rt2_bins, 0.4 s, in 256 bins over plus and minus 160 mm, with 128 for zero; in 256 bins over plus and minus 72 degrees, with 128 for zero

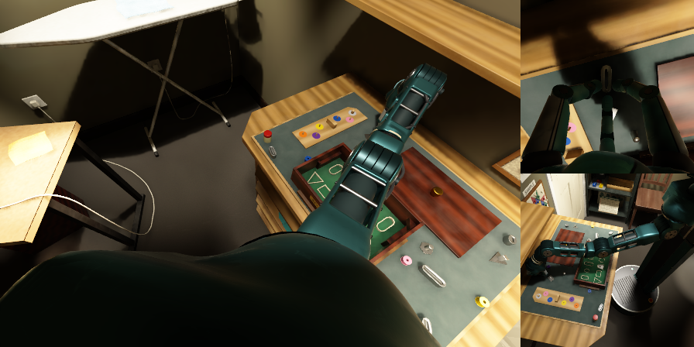R 751 -149 49, 14 -17 -98, -97 -21 -10, 20, tips 0 -18 153, 16 9 153, -16 9 152. Base. Camera 92 29 586, 47 22 -86, 43 -90 0

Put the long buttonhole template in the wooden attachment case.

0 128 127 128 128 128 128 221 128 128 128 128 128 128 128 128 128 128 128 128
